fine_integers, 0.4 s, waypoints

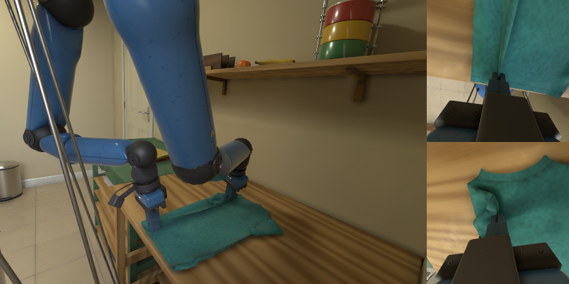R 552 40 28, 13 24 -96, 4 -97 -24, 3. L 237 39 27, 17 0 -99, 0 -100 0, 4. Base. Camera 6 -446 397, 65 73 -21, 75 -65 8
55216,4009,2790,-28897,-300,-1974,282,23691,3906,2682,31282,66,2672,358,0,0,0

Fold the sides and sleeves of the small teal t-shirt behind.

55277,3666,2904,-28901,-301,-1964,2466,23691,3907,2679,31284,67,2669,576,-10,1,0
